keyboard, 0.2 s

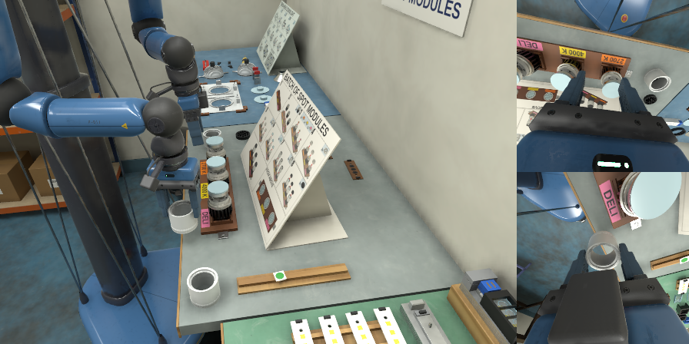R -189 515 630, 0 100 -1, 100 0 -9, 58. L -183 467 892, 8 100 1, -13 0 99, 61. Base. Camera 605, -2 56 83, 100 4 0

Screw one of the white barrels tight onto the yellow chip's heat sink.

R> x7 B -33 24 0.0
